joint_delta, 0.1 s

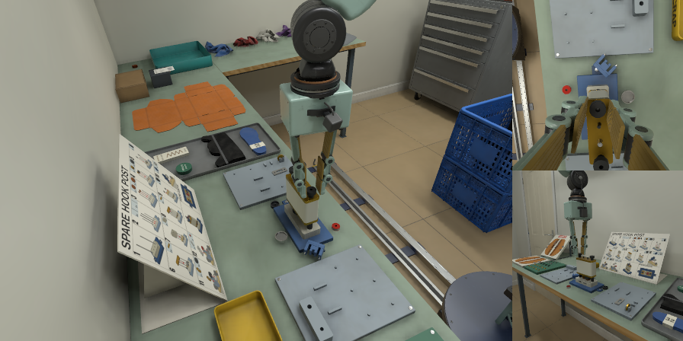R joints 23 36 105 0 40 -102, 721 -295 174, 0 0 -100, 98 -19 0, 31. Torso joints 152. Base. Camera 998 182 647, -23 -76 -61, -93 35 -8

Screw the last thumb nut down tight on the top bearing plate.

R500500500500500500469 B500500500
